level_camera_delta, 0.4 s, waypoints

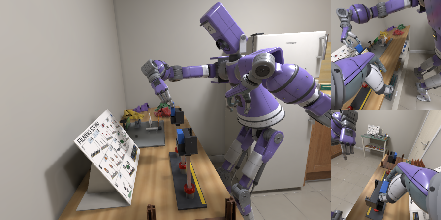R 18 190 849, 42 91 3, 4 1 -100, 22, tips 15 21 124, 16 71 125, 6 44 64, -10 42 56. L 296 212 738, 18 97 19, 71 0 -71, 29, tips 15 -16 124, 15 -78 125, 7 -43 74, -10 -40 66. Base. Camera 1283, -2 25 97, 100 6 0

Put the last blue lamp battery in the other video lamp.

R501506499499500500485t501513498i501488497m500500500r500500500 L500500500t499501500i500500500m500500500r500500499
